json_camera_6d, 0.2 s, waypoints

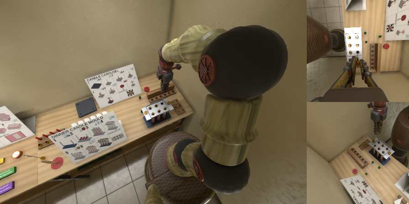R 64 -87 809, -1 49 87, -42 -79 45, 13. Base. Camera 1842, 0 -50 -87
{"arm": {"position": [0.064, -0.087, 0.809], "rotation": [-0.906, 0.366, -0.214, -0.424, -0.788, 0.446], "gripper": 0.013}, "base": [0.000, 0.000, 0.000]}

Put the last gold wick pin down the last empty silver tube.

{"arm": {"position": [0.064, -0.074, 0.832], "rotation": [-0.902, 0.373, -0.217, -0.431, -0.784, 0.446], "gripper": 0.008}, "base": [0.000, 0.000, 0.000]}
